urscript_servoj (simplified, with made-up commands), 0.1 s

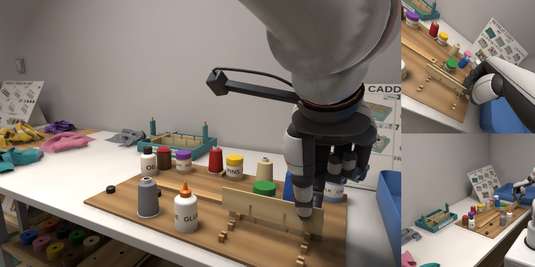R joints 74 40 87 39 56 -118, 383 -583 93, 6 -1 -100, 99 -12 7, 0, tips 21 56 176, 33 76 178, 9 75 177, -14 58 83, -30 57 75. Torso joints 511. Base. Camera -17 -573 298, 89 38 -23, 39 -92 -1
servoj([1.2846, 0.7056, 1.5210, 0.6768, 0.9765, -2.0539])
rq_move(255)
set_thumb([0.021, 0.056, 0.176])
set_index([0.033, 0.076, 0.178])
set_middle([0.009, 0.075, 0.177])
set_ring([-0.014, 0.058, 0.083])
set_little([-0.030, 0.057, 0.075])
set_torso([0.511])
set_base([0.000, 0.000, 0.0000])

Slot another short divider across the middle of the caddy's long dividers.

servoj([1.2856, 0.6919, 1.5140, 0.6517, 0.9959, -2.0328])
set_thumb([0.023, 0.078, 0.168])
set_index([0.031, 0.065, 0.174])
set_middle([0.008, 0.065, 0.172])
set_ring([-0.014, 0.059, 0.080])
set_little([-0.030, 0.058, 0.073])
